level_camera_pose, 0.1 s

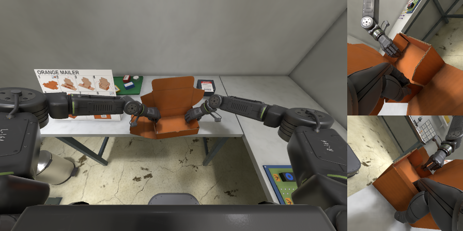R 116 574 412, -3 98 21, -99 0 -15, 40, tips 13 14 105, 18 67 105, 3 66 106, -10 69 102, -23 66 92. L -107 549 398, -3 97 23, -99 1 -15, 0, tips 12 -32 104, 20 -41 105, 5 -41 104, -8 -36 47, -18 -35 43. Base. Head 0 52. Camera 1448, 0 78 62, 100 0 0
R529643353497598521401500485040t500500500i500500500m500500500r500500500l500500500 L473637349497597523401501485000t500500500i500500500m500500500r500500500l500500500 B500500500 E500500

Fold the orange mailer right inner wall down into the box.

R530644353497598521401500485038t500501500i500499500m500497499r500495500 L473639350497597522401500485000t507462475i492521487m499518488r499500500
